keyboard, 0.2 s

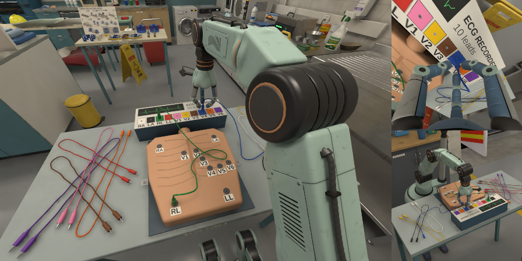R 31 356 505, 0 100 0, 81 0 58, 24, tips 0 -20 147, 17 9 146, -17 9 146. Base. Head -13 46. Camera 484, 0 72 70, 100 0 0

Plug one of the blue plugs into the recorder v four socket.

> d1 k1 x6 thumb 0 5 0 index -4 -2 0 middle 4 -2 0
